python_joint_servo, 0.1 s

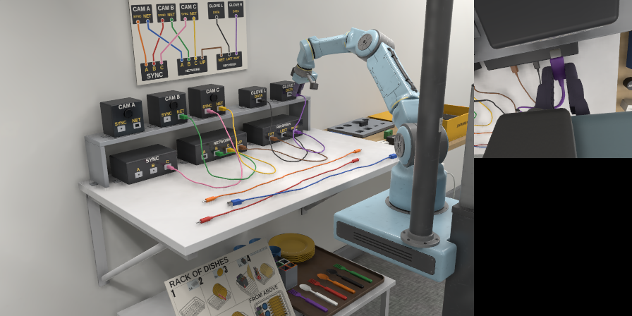R joints 36 52 37 55 -43 66 -26, 748 -235 1047, 41 0 -91, 0 -100 0, 15. Torso joints 505. Base. Camera -603 1186 1401, 74 -60 -30, -64 -77 -4
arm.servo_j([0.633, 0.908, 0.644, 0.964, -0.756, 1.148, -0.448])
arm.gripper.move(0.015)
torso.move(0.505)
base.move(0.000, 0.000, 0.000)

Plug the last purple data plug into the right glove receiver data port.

arm.servo_j([0.631, 0.910, 0.644, 0.959, -0.757, 1.151, -0.450])
arm.gripper.move(0.000)
